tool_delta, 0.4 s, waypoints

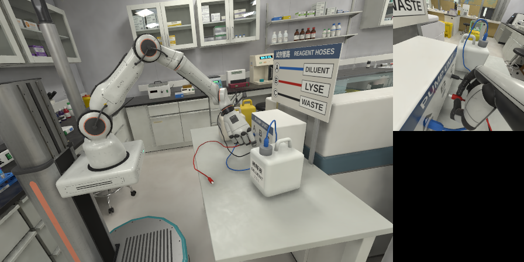R 234 431 804, 41 91 11, 6 9 -99, 0, tips 26 50 154, 28 80 157, 9 64 89, -15 61 80, -32 59 72. Base. Camera 495, -4 38 92, 99 11 0

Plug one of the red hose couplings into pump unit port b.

R504500500498499503500t503514494i501486493m500500500r501501500l501500500 B500500500
